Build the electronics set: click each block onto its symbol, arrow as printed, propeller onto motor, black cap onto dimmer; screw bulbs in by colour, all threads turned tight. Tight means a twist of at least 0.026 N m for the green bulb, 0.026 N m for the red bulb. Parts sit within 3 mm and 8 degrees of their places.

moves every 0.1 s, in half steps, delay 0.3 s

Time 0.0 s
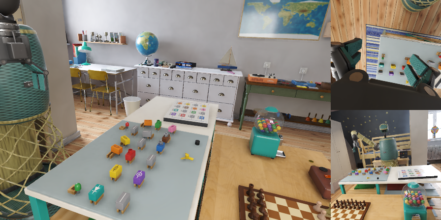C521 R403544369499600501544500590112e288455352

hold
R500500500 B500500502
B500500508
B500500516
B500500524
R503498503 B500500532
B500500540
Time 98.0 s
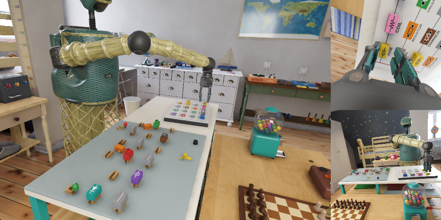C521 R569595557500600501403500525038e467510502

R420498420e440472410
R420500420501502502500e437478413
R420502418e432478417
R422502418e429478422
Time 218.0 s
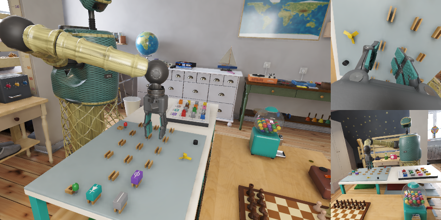C521 R492591410500600501405500530044e375507421

R476500397498502501500e494516495
R477500400e501514497
R480502410e506516498
R483504426e504518499
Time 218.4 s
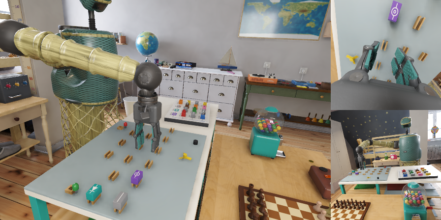C521 R487591389500600501405500530044e373510420

R489508451e506510500
R495508472e504508501
R499502490e502506499
R499500498e498500501
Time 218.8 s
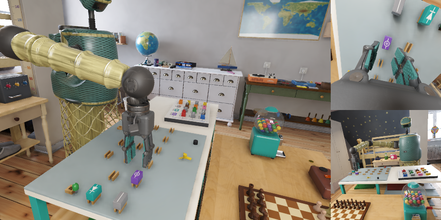C521 R482592370500600501405500531044e374514420

hold
hold
hold
R503498503
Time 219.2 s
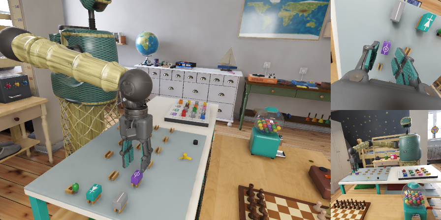C521 R482593368500600500405500531044e374515420

R503508503
R503526503
R501542502
R501546502
R501538502
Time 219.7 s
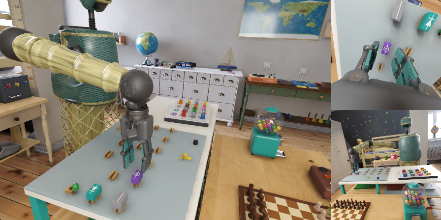C521 R482594369500600500405500531044e375515420

R501524502
R500514500
R498506501
R498500501
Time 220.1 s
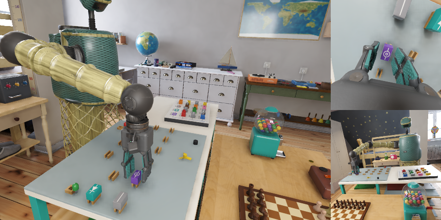C521 R482604369500600500405500531044e376519419

hold
R503498501500500500460
R501498502500500500460
R498498501500500500460
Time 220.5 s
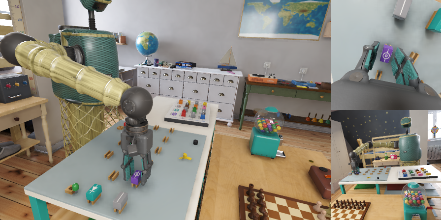C521 R482604369500600500405500531044e376519419

R498498501500500500477e495510497
Re497508499
hold
hold
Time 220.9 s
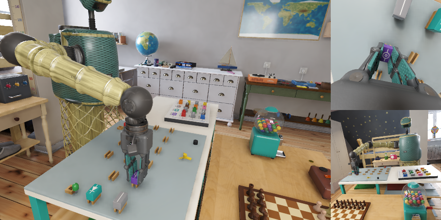C521 R482604369500600500405500531022e376520419

hold
hold
hold
R501498504
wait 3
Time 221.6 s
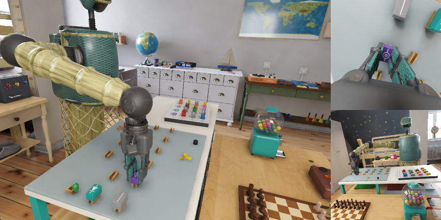C521 R482604369500600500405500531022e376520419

R500480500
R501460504
R506436525
R512424551e489460504
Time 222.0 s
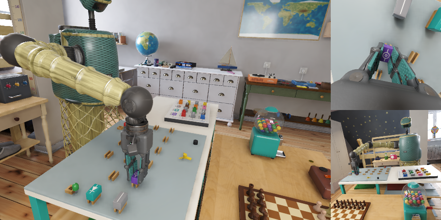C521 R482604369500600500405500531022e376520419

R518440578e487464504
R523468600e493472504
R526490609e499480504
R529496610502498499500e506482505
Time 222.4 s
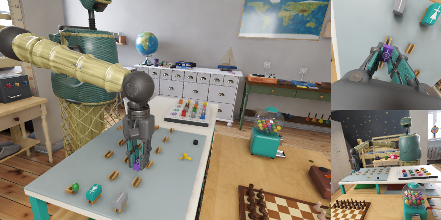C521 R483592374500600500405501531022e374513420

R527498613e510484505
R527498613e517484507
R527500613501498502500e522486510
R527502613e526488511
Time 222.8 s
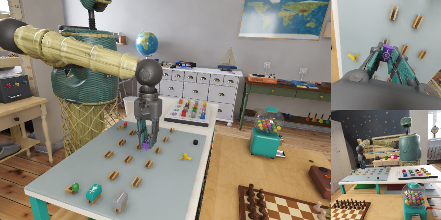C521 R489588396500600499405501530022e373508421

R529500612502498499500e531486511
R529498610502498499500e533484513
R527500613e538486515
R527502613500498500500e543486518
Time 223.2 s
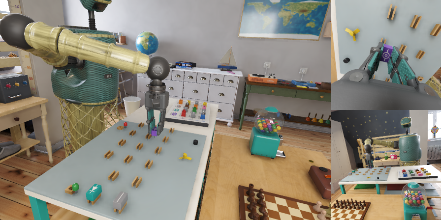C521 R495588421500600499404500529022e377504423

R527500611e546488519
R527498611502498499500e549486522
R526500609e550486524
R527498611e555484529
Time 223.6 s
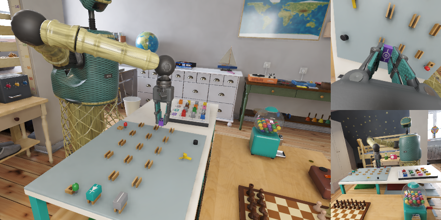C521 R501588448500600499404500528022e388500427

R527500611500498500500e558488530
R527500611e561490533
R524500610e560490536
R526500609502498499500e561490539
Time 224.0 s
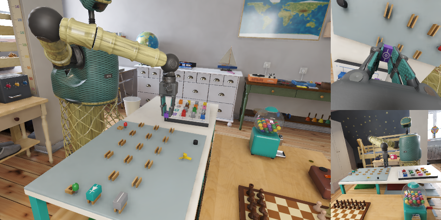C521 R507588469500600500404500527022e397497431

R527502611e564492543
R526506609500498500500e567496546
R523514598500498500500e562500543
R518520578e551506536
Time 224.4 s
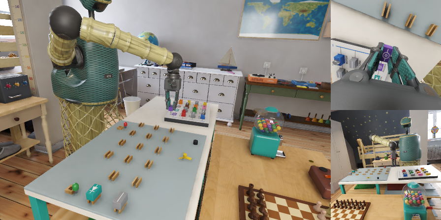C521 R512588493500600499403501526022e411495440

R511522547
R505522523
R502512508
R501504502
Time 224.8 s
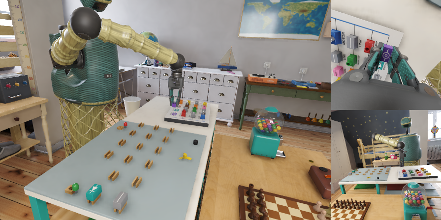C521 R517591514500600499403500525022e424494449

hold
hold
hold
R499498498
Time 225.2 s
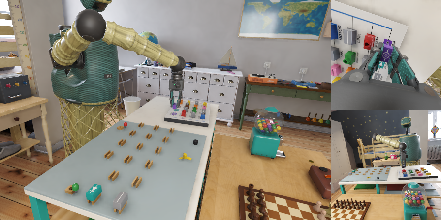C521 R518594517500600500403500525022e426496450

R499498496
R499500496
hold
hold
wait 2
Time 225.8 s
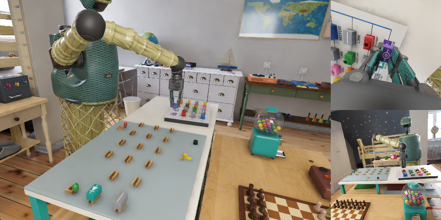C521 R518594516500600500403500525022e426496450

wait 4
R501500502
hold
R501500504
hold
hold
R499512498503498501500
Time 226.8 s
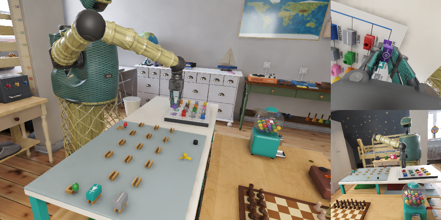C521 R518594517500600500403500525022e426496450

R499524498503498503500
R499530496e505524494
R500526500
R498522501
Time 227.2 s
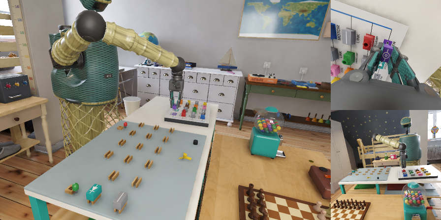C521 R518596517500600501403499524022e427496450

R500522500
R500530500
R500536500
R500534500e508522498
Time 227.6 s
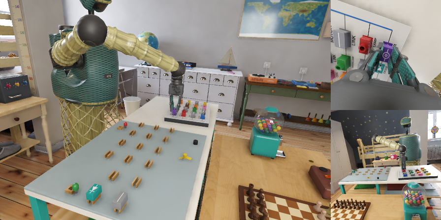C521 R518601516499600501403499524022e428500450

R501542502e509532495
R501544502
R501542502
R501528502
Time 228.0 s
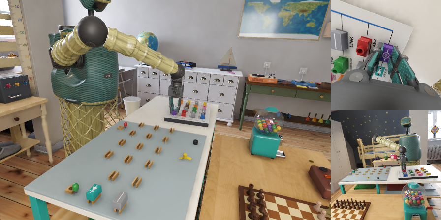C521 R518604516500600500403500524022e429501450

R501514502
R501512502
hold
hold
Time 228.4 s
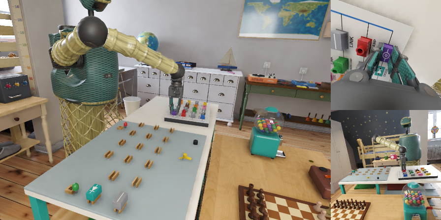C521 R518604516500600500403500524022e428501450

R500502500
R500496500
R500494500
R500496500
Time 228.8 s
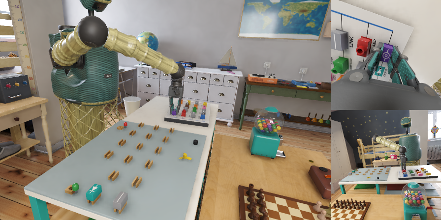C521 R518604516499600500403499524022e428501450

hold
hold
R500496500503500501516
hold
hold
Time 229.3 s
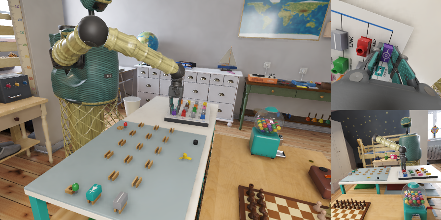C521 R518604516499600501403499524022e428501450

R501500502500500500500
hold
hold
hold
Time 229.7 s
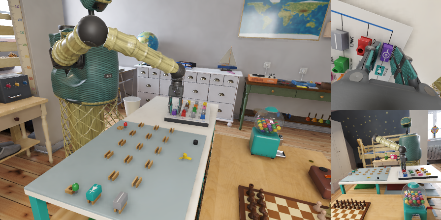C521 R518603516499600501403499524038e428501450

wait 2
R501484502e497500499
R497464497e488488495
R487446473e467476483
R478440444500500500506e449472470
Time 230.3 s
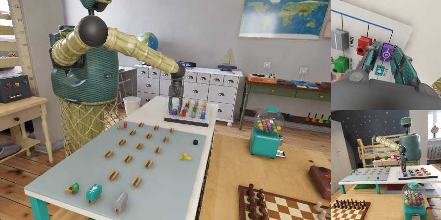C521 R518603516499600501403499524038e428501450

R468458418e434484458
R463482403e428496451
R463496396e428504451
R461498397500502500500e429508455
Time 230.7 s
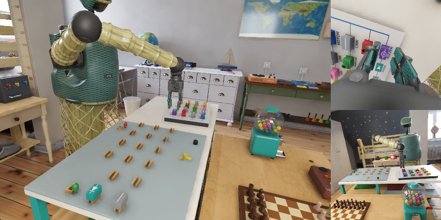C521 R516593510500600501403499524042e422496446

R459500398e426506458
R459500396498502501500e427508462
R460500395e430510465
R460500395e431514467
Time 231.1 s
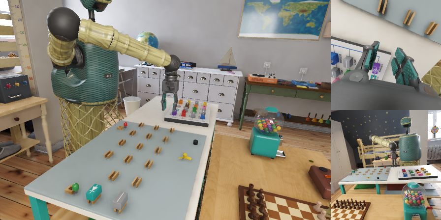C521 R507591489500600501403499525044e405497436

R461498397500502500500e433508473
R461500397e436510476
R461500397498502501500e438512478
R461500397e441512481
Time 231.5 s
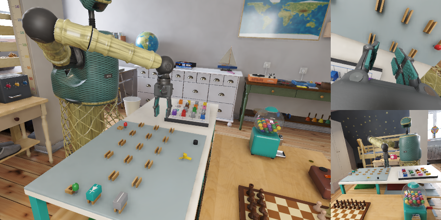C521 R499591466500600501403499525044e389499428

R461498397e444516482
R461498397500502500500
R461500397
R462500399498502501500e455514489
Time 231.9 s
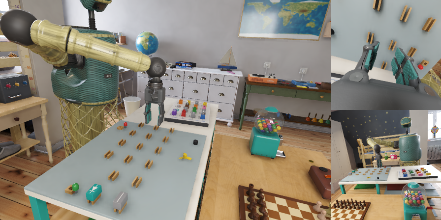C521 R489591440500600501404499527044e372503422

R461500397e457516490
R461500397e460514492
R461498397498502501500e467512494
R461498397e471512495
